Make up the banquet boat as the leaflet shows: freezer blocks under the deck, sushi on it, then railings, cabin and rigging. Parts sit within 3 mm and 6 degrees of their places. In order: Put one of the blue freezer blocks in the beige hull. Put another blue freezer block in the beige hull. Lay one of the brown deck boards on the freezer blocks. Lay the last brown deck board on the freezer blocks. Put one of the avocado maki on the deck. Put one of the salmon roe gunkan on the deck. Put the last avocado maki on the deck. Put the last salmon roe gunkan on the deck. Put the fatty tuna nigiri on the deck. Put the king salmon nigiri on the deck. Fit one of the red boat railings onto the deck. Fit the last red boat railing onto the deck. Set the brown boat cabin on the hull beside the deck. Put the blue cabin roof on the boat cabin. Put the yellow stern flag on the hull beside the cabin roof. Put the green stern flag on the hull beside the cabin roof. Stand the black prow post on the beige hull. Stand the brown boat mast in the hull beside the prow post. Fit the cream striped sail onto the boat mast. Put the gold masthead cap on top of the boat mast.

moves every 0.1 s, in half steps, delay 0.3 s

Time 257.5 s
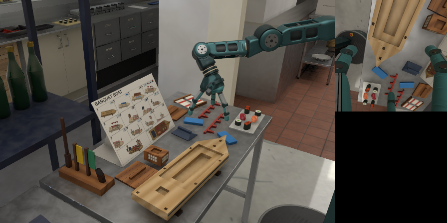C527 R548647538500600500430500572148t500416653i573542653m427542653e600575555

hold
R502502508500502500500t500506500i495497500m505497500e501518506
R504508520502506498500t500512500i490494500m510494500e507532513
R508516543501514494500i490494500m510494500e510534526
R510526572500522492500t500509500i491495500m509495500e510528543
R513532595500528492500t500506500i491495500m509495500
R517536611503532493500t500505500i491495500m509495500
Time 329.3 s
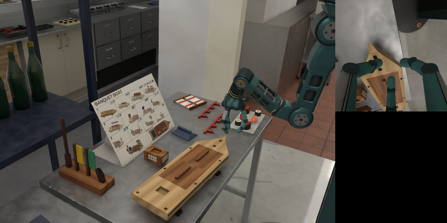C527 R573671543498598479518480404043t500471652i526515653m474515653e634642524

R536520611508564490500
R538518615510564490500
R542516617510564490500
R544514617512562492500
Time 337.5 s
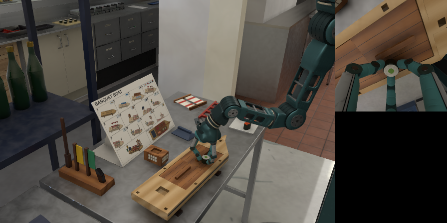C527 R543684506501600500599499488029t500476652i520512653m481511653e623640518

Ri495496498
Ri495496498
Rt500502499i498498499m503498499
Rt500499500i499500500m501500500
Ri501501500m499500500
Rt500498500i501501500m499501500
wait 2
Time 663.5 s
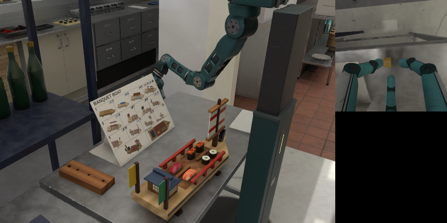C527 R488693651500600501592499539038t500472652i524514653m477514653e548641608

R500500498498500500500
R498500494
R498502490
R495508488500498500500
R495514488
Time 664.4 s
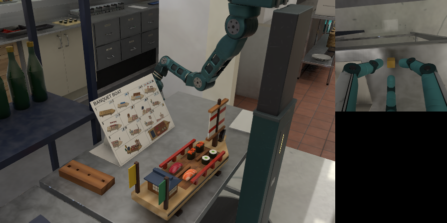C527 R487695648500600500592500539038t500472652i524514653m477514653e548642607

R500520500
R500516500
R500510500
R500506500
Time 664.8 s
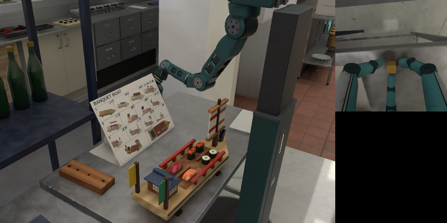C527 R487701648500600500592500539038t500472652i524514653m477514653e548642607

hold
hold
Rt500503500i497498500m503498500
Rt500505500i495497500m505497500
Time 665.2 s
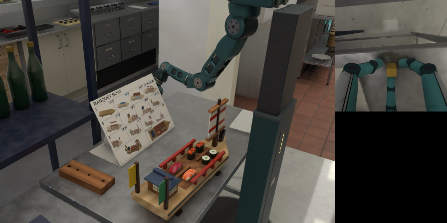C527 R487703648500600500592500539038t500472652i524514653m477514653e548642607

Rt500505500
Rt500505500i495497500m505497500
Rt500505500i495497500m505497500
Rt500505500i495497500m505497500
Rt500505500i495497500m505497500
Rt500502499i497498498m503498498
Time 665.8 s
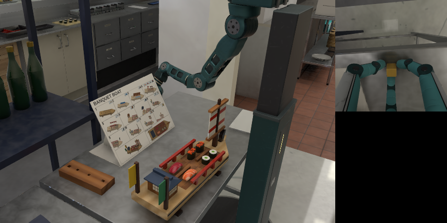C527 R487703648500600500592500539027t500478652i519511653m481511653e548642607

Rt500505497i493496496m507496496
Rt500506497i492495495m508496495
R500498500
R500490500t500504498i496498498m503498498
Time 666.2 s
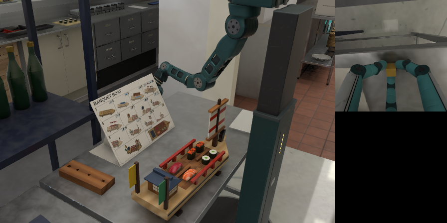C527 R487703648500600500592500539021t500481653i517510654m484509654e548642607

R500480502i496497498m500499500
R498458506500502500500t500504498i495497498m499501501
R497434512500504498500t500505498i495496498
R497408522500510496500i495496497
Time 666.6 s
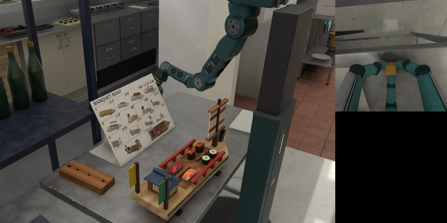C527 R487702648500600500592500539017t500481652i516509652m488507650e549642607

R497392532500516494500i495496497m503498498
R496384536500522494500i495495497m504498498
R498384536500526494500t500506498i494495497
R500382536502528494500i494495497
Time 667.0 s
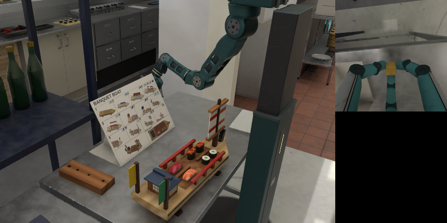C527 R487688651501600500593499536019t500481652i516509652m487507651e547640609

R500382536504532494500i494495497
R500384536504536496500i494495497
R500384534502538498500i494495497
R502382534502540502500i494495497
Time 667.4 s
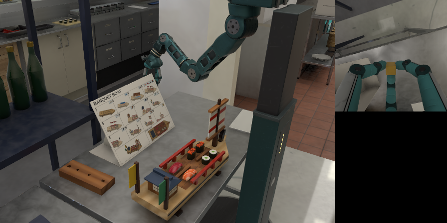C527 R486663658505600500598495518017t500481652i516509652m488507651e541633617

R503384532504540504500i494495497
R505396528504538506500i494495497
R503414522502534506500i494494497
R503440516502524506500i494494497
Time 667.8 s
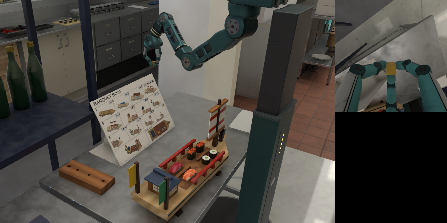C527 R487637666506600500599494489017t500481652i516509652m488507651e534621626

R500466510502514504500i495494497
R500484504i495494497
R500496500i495494497m502498499
Ri495494497
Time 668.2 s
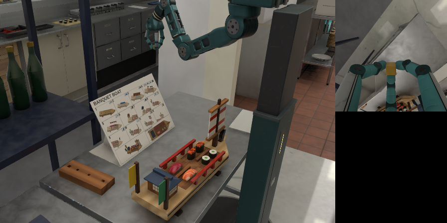C527 R487618671501600502594499465017t500481652i516509652m488507651e530611632

Ri495494497
Ri495494497m502498499
Ri495494497m502498499 B496500504
Rt500506497i495494497m502498499 B488500511
Ri495494497m502498499 B478500520
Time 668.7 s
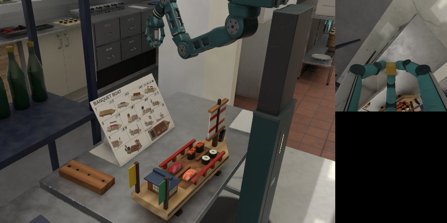C527 R487616672501600502593500463017t500481652i516509652m488507651e530610632

Ri495494497m502498499 B470499528
R506494492i495494497m502498499 B463499536
Ri495494497m502498499 B455498541
Ri495494497m502498499 B448498547
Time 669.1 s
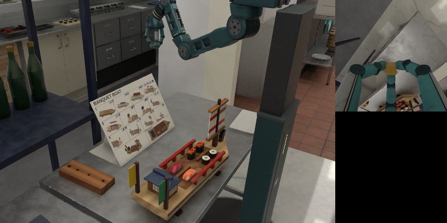C527 R487617666501600502594499466017t500481652i516509652m488507651e532610628

Ri495494497m502498499 B443497553
R504498498i495494497m502498499 B438497557
Ri495494497m502498499 B435496560
Ri495494497m502498499 B432496563
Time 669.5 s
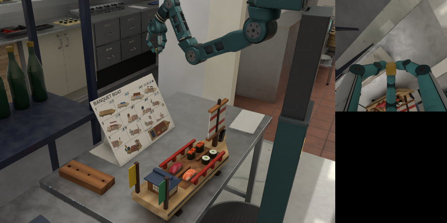C527 R492617641501600502597500477017t500481652i516509652m488507651e540610609

Ri495494497m502498499 B430496564
Ri495494497m502498499 B430496564
Ri495494497m502498499 B431496564
R499500502i495494497m502498499 B432496562
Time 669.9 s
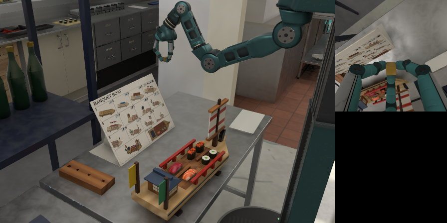C527 R504616606500600502600500496017t500481652i516509652m488507651e557610584

Ri495494497m502498499 B436496559
R499500502i495494497m502498499 B440496555
Ri495494497m501498499 B445497550
Ri495494497m501498499 B451497544
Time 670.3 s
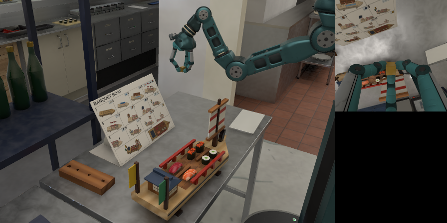C527 R524616573500600502599500515017t500481652i516509652m488507651e580610561

Ri495494498m501498499 B457498538
R496502502i495494498m502498499 B465498531
R497502503i495494497m502498499 B473499524
Ri495493497m501498499 B482499516
